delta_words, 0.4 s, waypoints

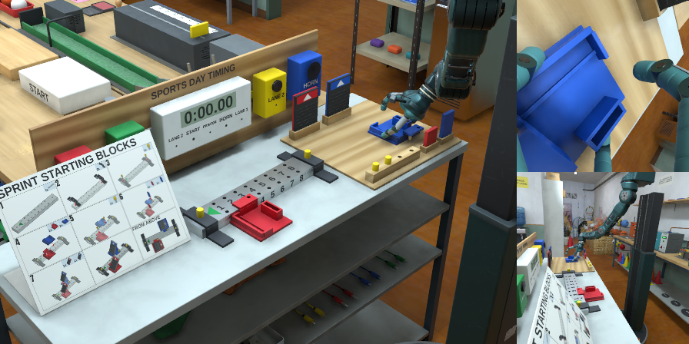R 419 1077 2055, -48 71 52, 38 -36 85, 101, tips 0 -68 153, 36 21 153, -58 33 153. Base. Camera 1132, 0 53 85, 100 0 0

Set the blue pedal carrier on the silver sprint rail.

R up 5 near 1 tipaway 0 close 16t500520500i498499500m524485499 B500500500
